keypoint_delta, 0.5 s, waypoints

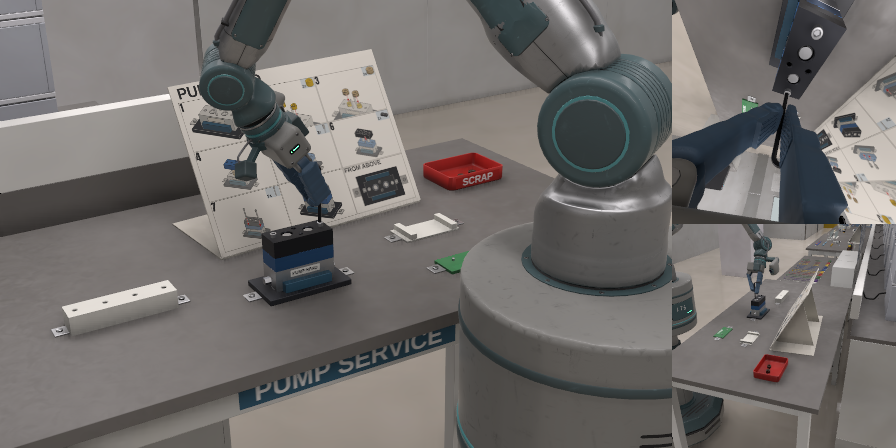R -47 533 1368, 45 85 29, -53 -1 85, 4. Base. Camera 675, -1 39 92, 100 3 0

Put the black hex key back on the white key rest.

R541468527456522488460521479 B500500500
